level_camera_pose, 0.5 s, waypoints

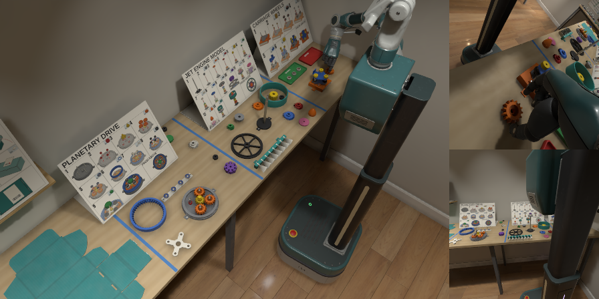R 560 1305 1575, 0 100 -1, -32 -1 -95, 39, tips 15 10 124, 15 83 125, 6 44 74, -10 40 66, -21 39 60. Base. Camera 1351, 0 79 61, 100 0 0
R640826644500600499468499405039t500500500i500500500m500500500r500500500l500500500 B500500500

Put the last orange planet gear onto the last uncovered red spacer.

R640834645500600500477500403039
